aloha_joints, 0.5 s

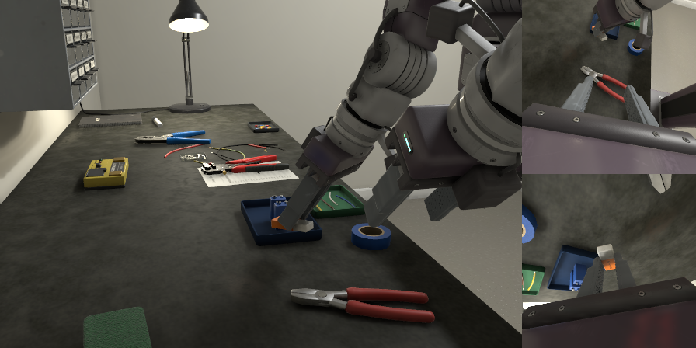R joints -36 63 94 -65 34 -38, 488 -44 68, 39 -35 -85, 73 68 5, 21. L joints 26 55 92 45 65 33, 439 187 168, 0 -71 -71, -100 0 0, 54. Torso joints 742. Camera 666 584 344, -19 -93 -31, -98 20 -1
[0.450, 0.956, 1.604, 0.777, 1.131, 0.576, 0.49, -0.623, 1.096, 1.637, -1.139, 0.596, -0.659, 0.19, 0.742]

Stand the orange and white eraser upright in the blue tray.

[0.451, 0.956, 1.604, 0.776, 1.131, 0.576, 0.49, -0.368, 0.859, 1.769, -0.544, 0.381, -1.286, 0.00, 0.742]
